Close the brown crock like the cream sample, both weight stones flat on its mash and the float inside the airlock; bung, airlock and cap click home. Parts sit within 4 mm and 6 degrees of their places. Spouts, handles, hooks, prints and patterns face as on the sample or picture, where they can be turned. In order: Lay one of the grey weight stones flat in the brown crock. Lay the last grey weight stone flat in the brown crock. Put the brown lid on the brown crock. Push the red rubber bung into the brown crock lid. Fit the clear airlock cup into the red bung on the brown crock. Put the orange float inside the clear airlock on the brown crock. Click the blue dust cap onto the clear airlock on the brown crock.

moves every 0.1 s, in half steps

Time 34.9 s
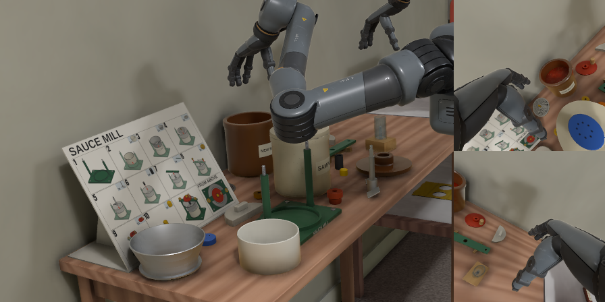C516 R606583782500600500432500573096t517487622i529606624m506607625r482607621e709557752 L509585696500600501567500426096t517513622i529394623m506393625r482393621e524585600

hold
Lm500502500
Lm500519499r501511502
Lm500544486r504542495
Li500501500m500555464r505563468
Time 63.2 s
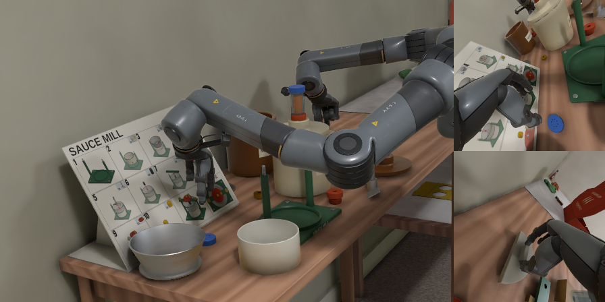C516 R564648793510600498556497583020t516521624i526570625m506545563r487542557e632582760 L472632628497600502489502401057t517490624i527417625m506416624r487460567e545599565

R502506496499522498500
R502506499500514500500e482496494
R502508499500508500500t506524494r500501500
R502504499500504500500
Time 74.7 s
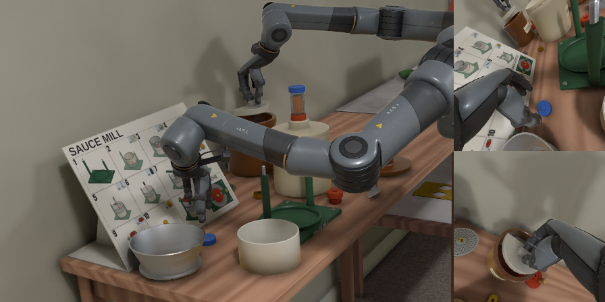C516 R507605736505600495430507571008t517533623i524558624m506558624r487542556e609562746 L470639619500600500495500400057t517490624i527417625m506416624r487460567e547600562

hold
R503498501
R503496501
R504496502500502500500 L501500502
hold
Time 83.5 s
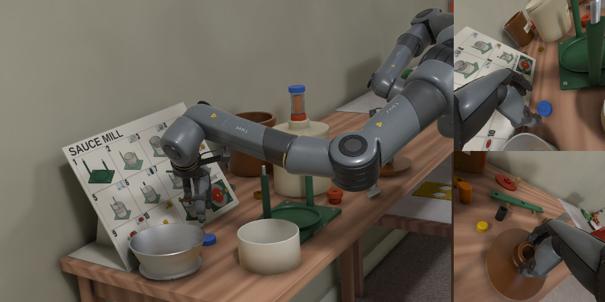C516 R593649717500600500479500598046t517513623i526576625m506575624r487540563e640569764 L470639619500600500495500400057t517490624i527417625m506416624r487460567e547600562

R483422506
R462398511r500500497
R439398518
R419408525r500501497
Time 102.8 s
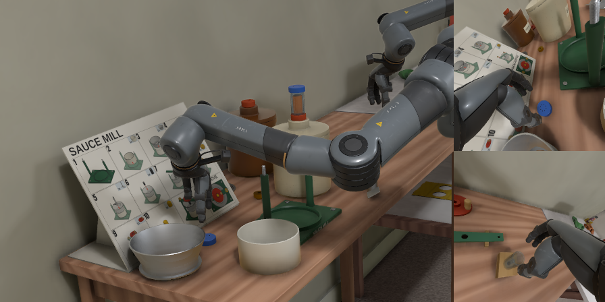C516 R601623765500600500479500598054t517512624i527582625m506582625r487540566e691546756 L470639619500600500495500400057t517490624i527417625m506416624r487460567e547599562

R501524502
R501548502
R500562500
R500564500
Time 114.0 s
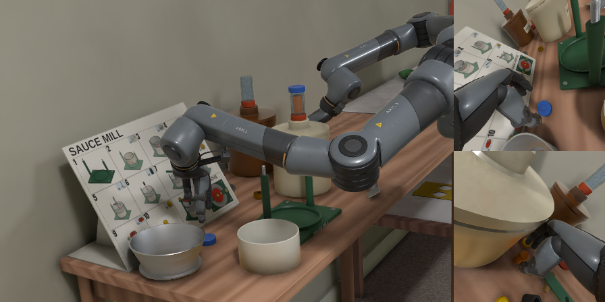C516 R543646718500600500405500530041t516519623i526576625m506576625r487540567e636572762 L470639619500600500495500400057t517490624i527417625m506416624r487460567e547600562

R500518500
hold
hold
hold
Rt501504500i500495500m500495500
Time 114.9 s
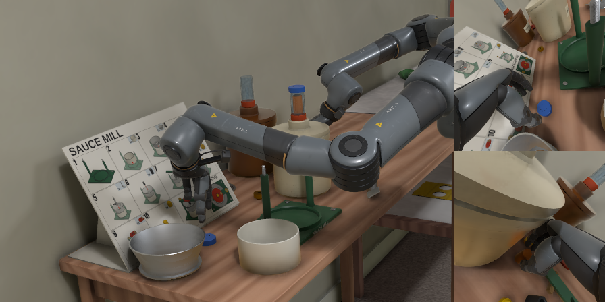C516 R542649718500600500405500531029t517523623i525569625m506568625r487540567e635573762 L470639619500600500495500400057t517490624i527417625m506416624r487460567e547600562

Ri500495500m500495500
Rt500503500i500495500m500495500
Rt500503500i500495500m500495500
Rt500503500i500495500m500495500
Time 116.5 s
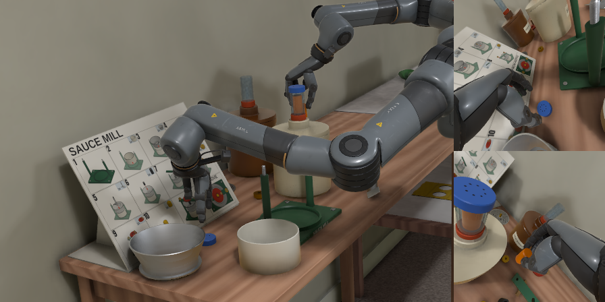C516 R537606722500600500406500535016t516528623i525561625m506558624r487540560e637556762 L470639619500600500495500400057t517490624i527417625m506416624r487460567e547600562

R436406536500516500500 L500500500
R429410541500518500500m500495498r500501498
R428414539500518500500
R429416541500518500500
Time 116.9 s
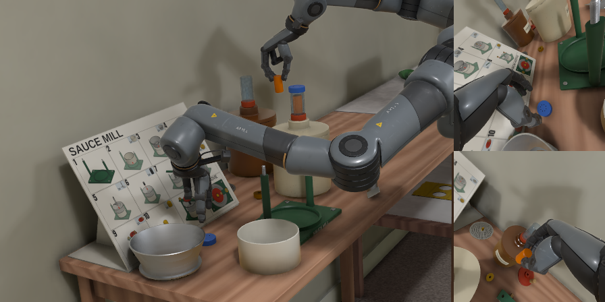C516 R522586730501600500412500547016t516527623i525561625m506558624r487541558e627550757 L470639619500600500495500400057t517490624i527417625m506416624r487460567e547600562

R427416542500518500500r500501499
R429430541501518502500
R430444540501518502500
R443470534501516502500
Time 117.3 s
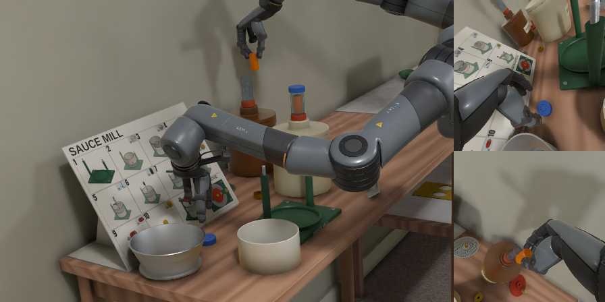C516 R507572738501600499419501558016t516527623i525561625m506558624r487542557e613544746 L470639619500600500495500400057t517490624i527417625m506416624r487460567e547600562

R461490524502510503500
R480502514502506503500
R495502508501502502500 L501498502
hold
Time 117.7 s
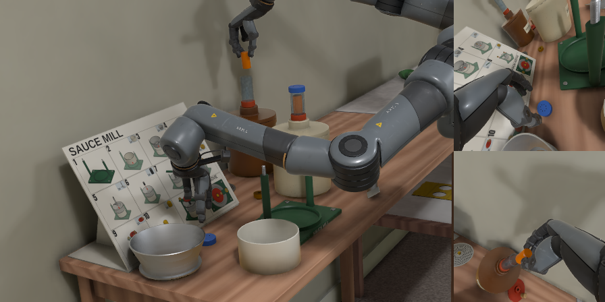C516 R503572741500600500421500561016t516527623i525561625m506558624r487542557e609544742 L470639619500600500495500400057t517490624i527417625m506416624r487460567e547600562

hold
hold
R498512501496500505500
R497524502491500508500
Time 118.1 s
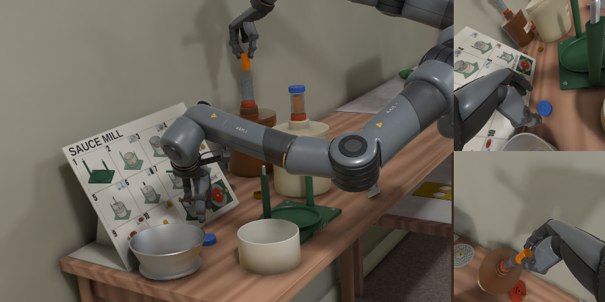C516 R503574741498600498421500561016t516527623i525561625m506558624r487542557e609545742 L470639619500600500495500400057t517490624i527417625m506416624r487460567e547600562

R498528504492500507500
R499526503
R501526497t503513497r500501499
R501526497
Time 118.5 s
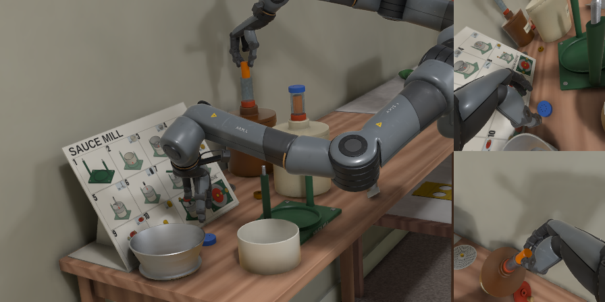C516 R502580741496600495421499561016t517527624i525561625m506558624r486543556e611548745 L470639619500600500495500400057t517490624i527417625m506416624r487460567e547600562

R499526498 L501500497
R500524500
R500522500
R501518502 L501500502
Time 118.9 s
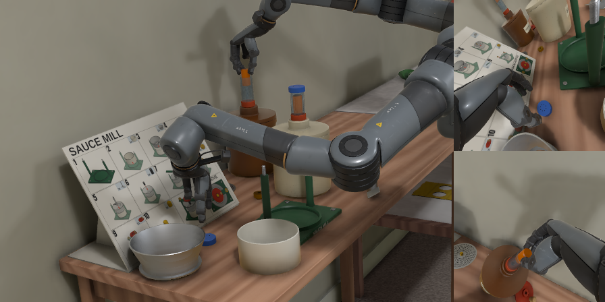C516 R502585741496600495421499561016t517527624i525561625m506557624r486543556e611550746 L470639619500600500495500400057t517490624i527417625m506416624r487460567e547600562

hold
hold
hold
Rt501510498i499494498m500497499 L501520502
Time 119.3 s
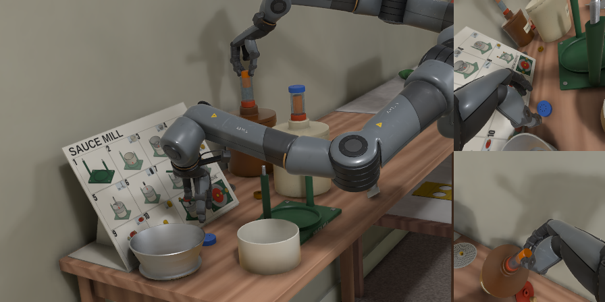C516 R502586741496600495421499561016t517527624i525561625m506557624r486543556e611551746 L470639619500600500495500400057t517490624i527417625m506416624r487460567e547600562

R502498499t500504499i500498499m500499499 L500544504
R500498500t500499500i500501500m500501500 L500560504
Rt500499500i500501500m500501500 L502562503
Rt500498500i500502500m500502500 L503552501
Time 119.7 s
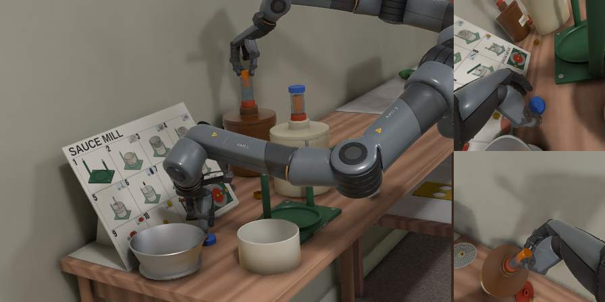C516 R502585741496600495421499561019t517525624i525563625m506559624r486543556e611550746 L471652620500600500495500400057t517490624i527417625m506416624r487460567e548604564

Rt500498500i500502500m500502500 L500532500500500500500
Rt500495500i501507500m500507500r500499502 L500514500
Rt500495500i501508500m500511500r500499505
Rt500498500r500499505
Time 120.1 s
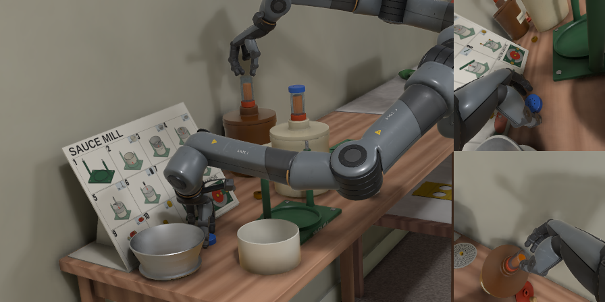C516 R502585741496600495421499561032t517521624i526570625m506568624r487542559e611550746 L471655620500600500495500400057t517490624i527417625m506416624r487460567e549605565

Rt500501500r500499505
R502496499r500499505 L500500500t500498500i500503500m500503500
R504484500r500499505 L500502500t500496500i500505500m500505500
R511472503 Lm500505500
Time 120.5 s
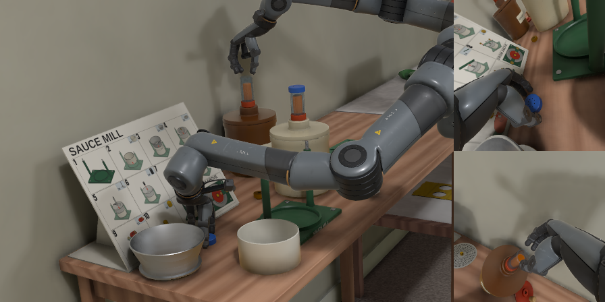C516 R503583741496600495421499561033t517522624i526572625m506571624r487541566e612550746 L470655620500600500495500400051t517488624i527420625m506420624r487460567e549605565

R534480510i500499500 Lt500496500i500505500m500505500
R561498519 Lt500496500i500505500m500505500
R582522528 Lt500496500i500505500m500505500
R593540530 Lt499496500i500505500m500505500
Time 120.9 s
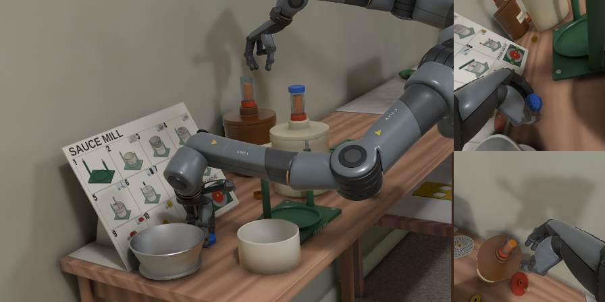C516 R516584745495600496421499561032t517522624i526571625m506571624r487541566e622549754 L471655620500600500495500400041t517483624i526426625m506426624r487460567e549605565

R591558527 Lt499496500i500505500m500505500
R584566524 Lt500500499i500501500m500505500
R578570521 Lm500505500
R566562516 L501496497t501487498i499506499m500504499r500500499
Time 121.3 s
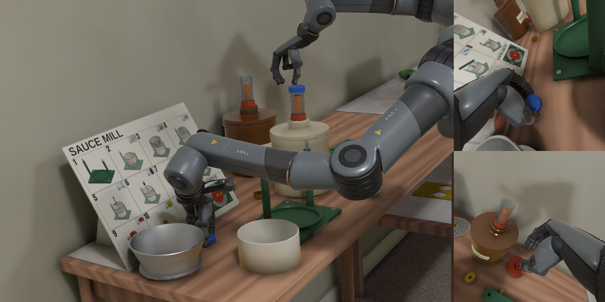C516 R534598750495600496421499561032t517522624i526571625m506571624r487541566e641554763 L471655620500600500495500400038t517484623i526428625m506431625r487460567e548605565

R548546513 L502478499t502474494i499512497m500508496r500500497
R531528509 L501454502t501477496i499510498m500507497
R516514504 L503432517t502478495i499511497m500509496r500500497
L509420534t502477495i499513497m500510497r500500497
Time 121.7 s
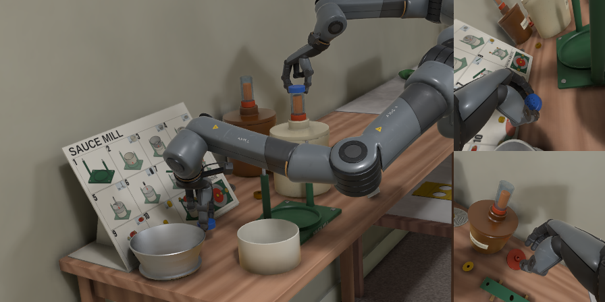C516 R540604752495600495421499561032t517522624i526571625m506571624r487541566e648555765 L471644623500600500495500400035t516480623i526428625m506430624r487460563e548603564

L516418561t503476494r500500497
L523422584r500500497
L525424599t503475494i499513497m500511496r500500497
R501500502 L526428601i499514497
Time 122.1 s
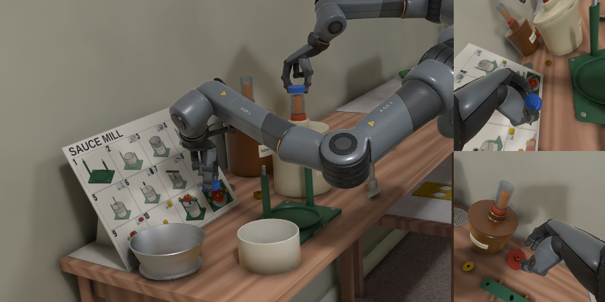C516 R540604752496600495421499561032t517522624i526571625m506571624r487541566e648555765 L476627641500600500495500400034t516480623i526428625m506430624r487460560e544600568

L526432601t503474493r500499497
R500500500 L526432601t503473493m500512496
L527432603i499515496
L527436603t503472492r500499499
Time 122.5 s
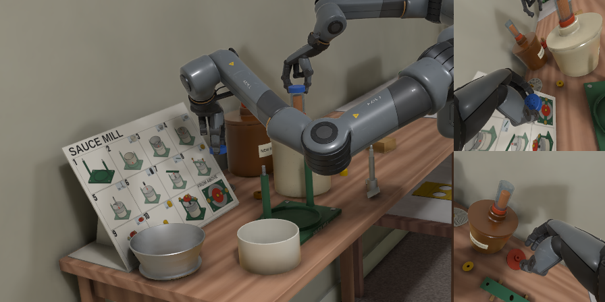C516 R540604752496600495421499561032t517522624i526571625m506571624r487541566e648555765 L481613663500600499495499400034t516480623i526429625m506430624r487459557e537596579

L527440603
L529442606t503471492i499516496m500513496r500499499
L530446608
L528450609t504470491m500514495
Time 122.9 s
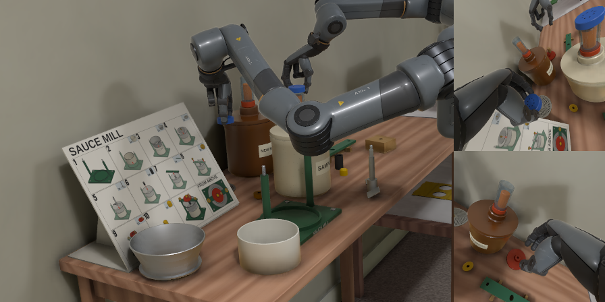C516 R540604752496600495421499561032t517522624i526571625m506571624r487541566e648555765 L487600686500600499495499400034t516480623i526429625m506430624r486458556e531591595

L528448609t504468490i499517495
L530448608
L530448608
L528448609
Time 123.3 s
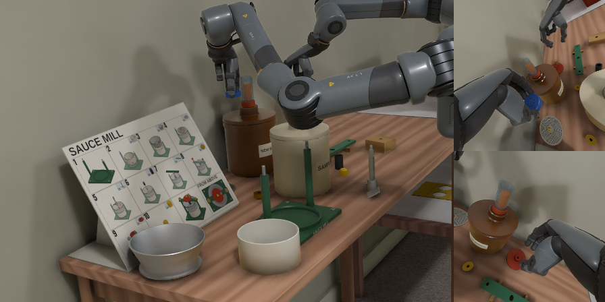C516 R540604752496600495421499561032t517522624i526571625m506571624r487541566e648555765 L494589710501600499495499400034t516480623i526429625m506430624r486458556e530582615

L528450609
L528454609
L527462607
L527472598
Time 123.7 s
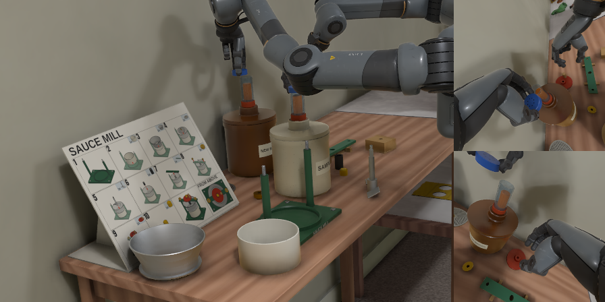C516 R540604752496600495421499561032t517522624i526571625m506571624r487541566e648555765 L500580733501600499495499400034t516480623i526429625m506430624r486458556e536569637

L519484575
L511492549
R498500497 L503498521503498501500
hold
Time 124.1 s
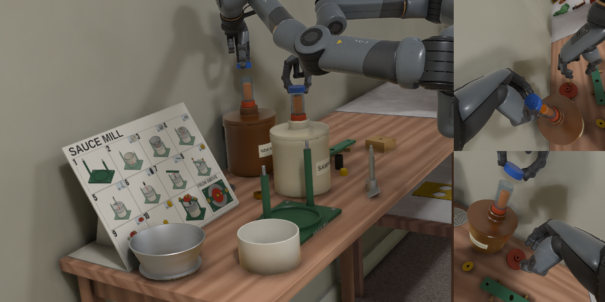C516 R540604752495600495421499561032t517522624i526571625m506571624r487541566e648555765 L502579743500600500495500400034t516480623i526429625m506430624r486458556e543561648

hold
R500498500
hold
L501498502
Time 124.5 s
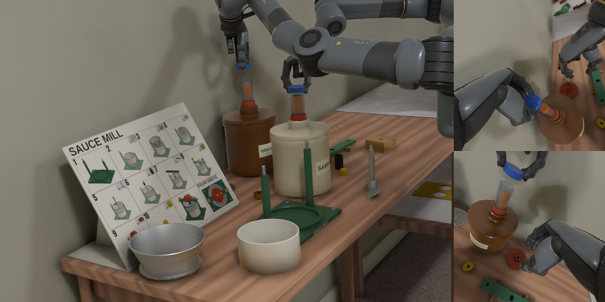C516 R539604752496600495421499561032t517522624i526571625m506571624r487541566e648555765 L502579742500600500495500400034t516480623i526429625m506430624r486458556e543561648

hold
L500500500
L502504499
L505516497
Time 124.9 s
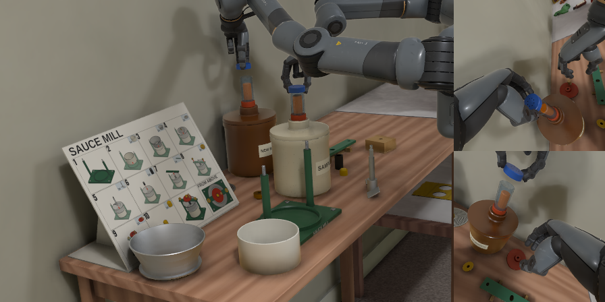C516 R539604752495600495421499561032t517522624i526571625m506571624r487541566e648555765 L502579742500600500495500400034t516480623i526429625m506430624r486458556e543561648

L509528495
L506532494501500497500
R500500500 L502528496
L500522500
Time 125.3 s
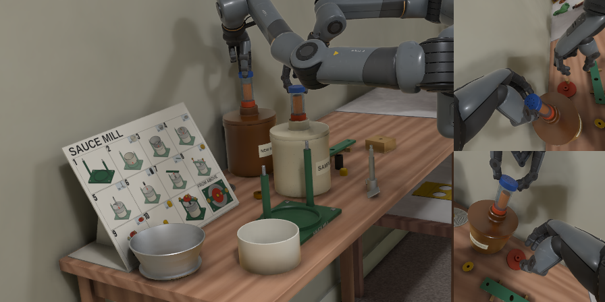C516 R539604752496600495421499561032t517522624i526571625m506571624r487541566e648555765 L503586742501600500496500400034t516480623i526429625m506430624r486458556e541568645

L500516500e497506490
L502508499
hold
hold
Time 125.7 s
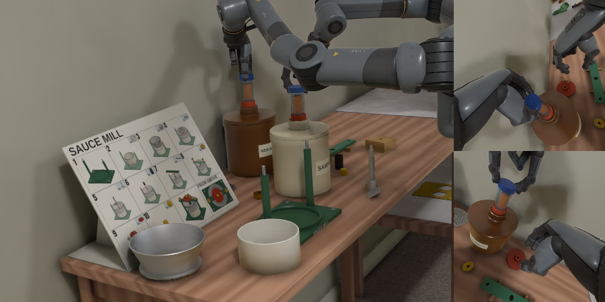C516 R540604752495600495421499561032t517522624i526571625m506571624r487541566e648555765 L503587741501600500495501400034t516480623i526429625m506430624r486458556e540568644

L498502501
hold
hold
L500510500
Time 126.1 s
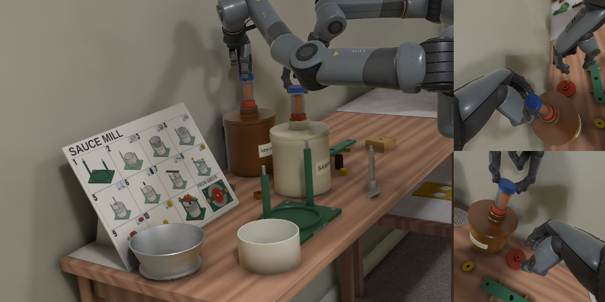C516 R540604752495600495421499561032t517522624i526571625m506571624r487541566e648555765 L503587742501600500495501400034t516480623i526429625m506430624r486458556e540568644

L500518500
L500522500
L498528501
L497528502
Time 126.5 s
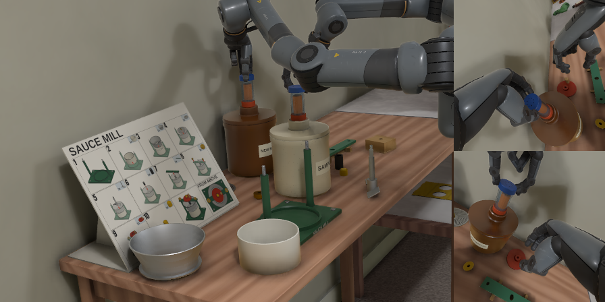C516 R540603752495600495421499561032t517522624i526571625m506571624r487541566e648555765 L504588741501600502495502400034t516480623i526429624m506431624r486458556e540569644

L497528502497500499500
hold
hold
L496516500
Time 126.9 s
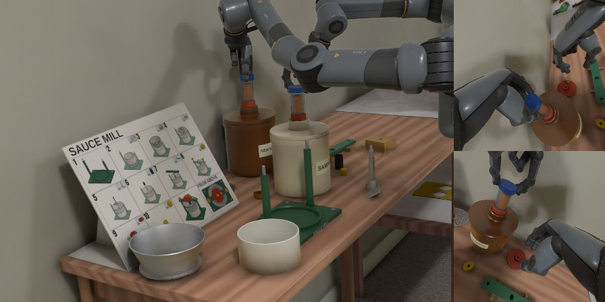C516 R540603752495600495421499561032t517522624i526571625m506571624r487541566e648555765 L504588741500600501495501400034t516480623i526429624m506431624r486458556e540569644

L496504500
L497494502
L498486501
L500486500
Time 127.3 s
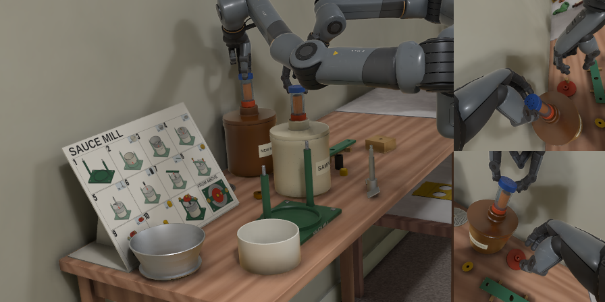C516 R539604753496600495421499561032t517522624i526571625m506571624r487541566e648555765 L503586742501600500495500400034t516480623i526429624m506431624r486458556e540568644

hold
R501500497 L501498497
hold
hold
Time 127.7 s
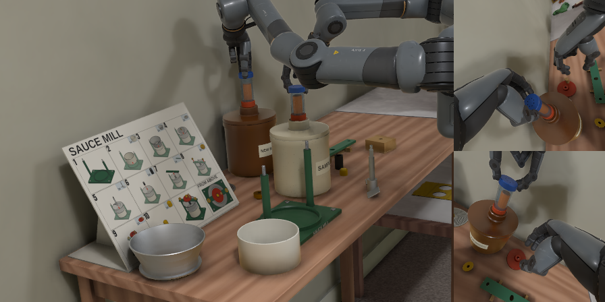C516 R539604752495600495421499561032t517522624i526571625m506571624r487541566e648555765 L503585741501600500495500400034t516480623i526429624m506431624r486458556e540567644

R500500500
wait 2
L500504500
L500510500t503475493i499512497m500511496
L500510500t501491499i500504499m500504499
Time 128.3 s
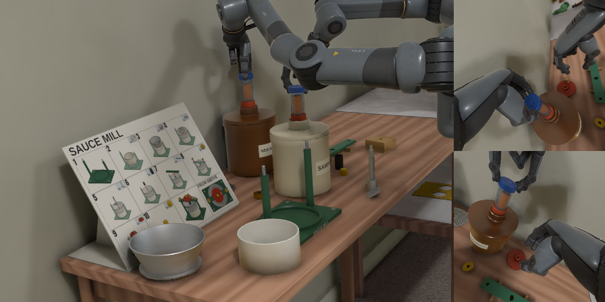C516 R539604752496600495421499561032t517522624i526571625m506571624r487541566e648555765 L503587741501600500495500400034t516480623i526429624m506430624r486458556e540568644

L501506502t500501500i500499500m500499500
Lt500501500i500499500m500499500
L502502499t500501500i500499500m500498500
Lt500501500i500498500m500498500
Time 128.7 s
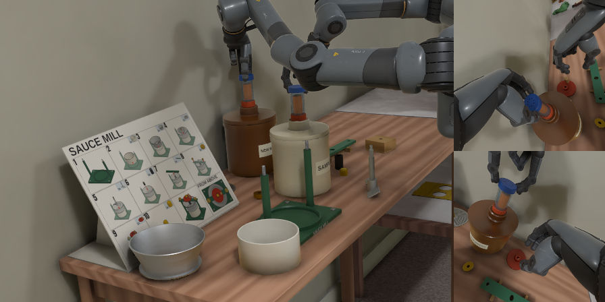C516 R540604752495600495421499561032t517522624i526571625m506571624r487541566e648555765 L503587742501600500495500400039t516483624i526427624m506428624r486458556e540569644

R500500500 Lt500505500i501494500m500494500r500501502
Lt501507500i501491500m500491500r500501505
L500498500t501505500i501494500r500502506
L500482500t501501500i500498500r500502506
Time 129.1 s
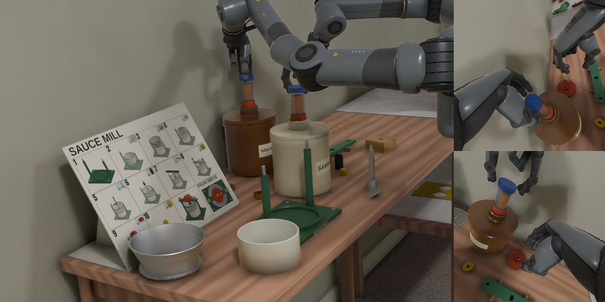C516 R539604752496600495421499561032t517522624i526571625m506571624r487541566e648555765 L503587741501600500495500400053t517489624i527419624m506420624r487459561e540569644

L501468497t500499500r500501505
L501466483r500500504
L499476468
L497496460
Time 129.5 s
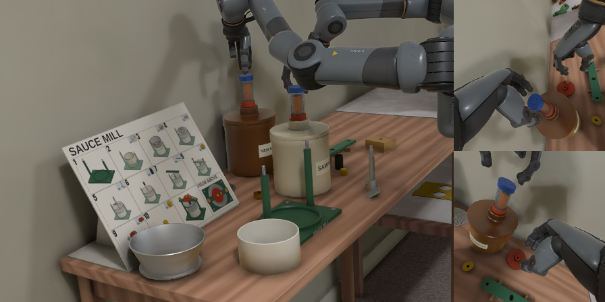C516 R540604752495600495421499561032t517522624i526571625m506571624r487541566e648555765 L503581737501600500495501400052t517488624i527419624m506419624r487460566e538567642

L496516463498500501500
L498524478
L500522493
L503520501
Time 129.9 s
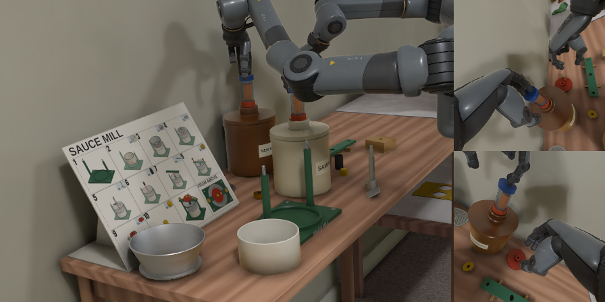C516 R540604752495600495421499561032t517522624i526571625m506571624r487541566e648555765 L503584733500600501496501400052t517488624i527420624m506419624r487460566e536573636

R501500502 L501528502m500500501
L498534501
L496540500i500499501
L496540500i500498501m500499502
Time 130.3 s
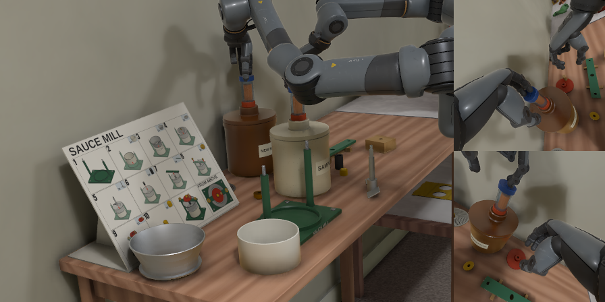C516 R540603752495600496421499561032t517522624i526571625m506571624r487541566e648555765 L503585733499600504496503400051t517488624i527420624m506420623r487460566e535574635

Lm500498502
hold
Lm500498502
Li500497501
hold
L497536502m500497502
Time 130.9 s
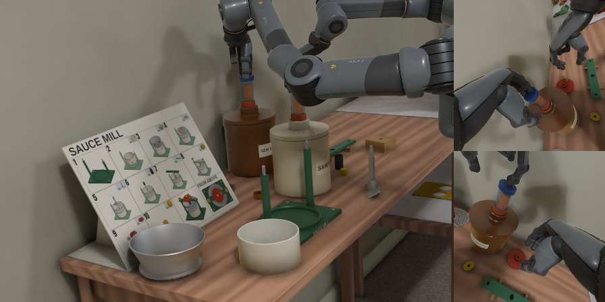C516 R540603752495600496421499561032t517522624i526571625m506571624r487541566e648555765 L503585733499600504496504400051t517488624i527420625m506420624r487460566e535575635

L497522502
L498506504m500497502
L497488511i500497500
L499474517
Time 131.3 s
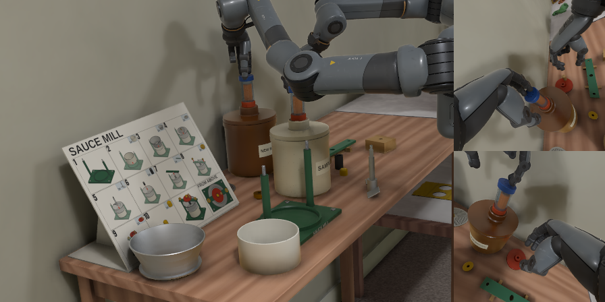C516 R539604752496600495421499561032t517522624i526571625m506571624r487541566e648555765 L502583734501600501496501400054t517488624i527417625m506417626r487460566e536572637

L503472528i500501500m500499500
L506488536i500502500m500502499
R501500497 L502510531
L500530523501500502500
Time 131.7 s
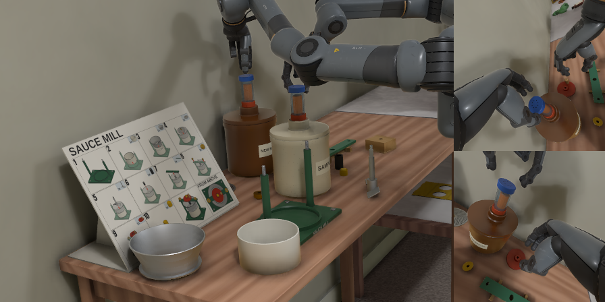C516 R540604752495600495421499561032t517522624i526571625m506571624r487541566e648555765 L503582741500600500495500400053t517488624i527418625m506419625r487460566e540566644

L497538511
L499532503
L502518499
L502506499
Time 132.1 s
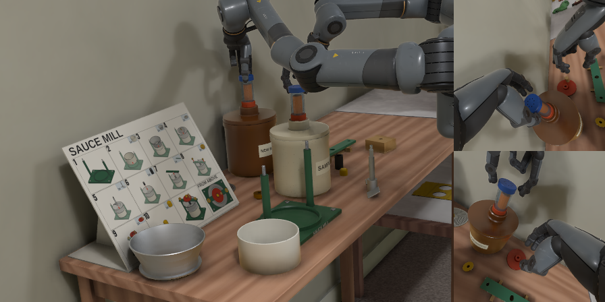C516 R539604752496600495421499561032t517522624i526571625m506571624r487541566e648555765 L503588742500600500495500400053t517488624i527418625m506419625r487460566e540569644

hold
R500500500
R500500500 L501500502t500497500i500502500m500503500
Lt500495500i500505500m500506500
hold
